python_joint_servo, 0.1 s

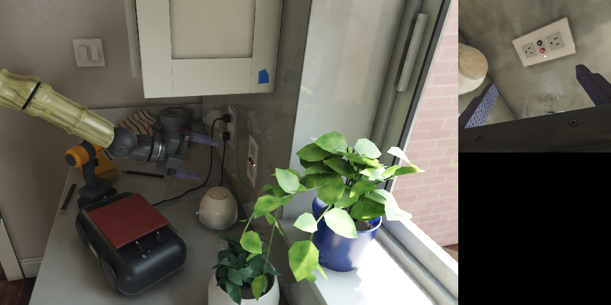R joints 54 34 23 98 -9 -19 -86, 644 -399 249, 84 -42 -34, 22 -32 92, 110. Torso joints 695. Camera 137 -999 694, 62 62 -47, 72 -69 4
arm.servo_j([0.942, 0.595, 0.409, 1.713, -0.153, -0.329, -1.498])
arm.gripper.move(0.110)
torso.move(0.695)

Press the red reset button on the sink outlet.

finish()
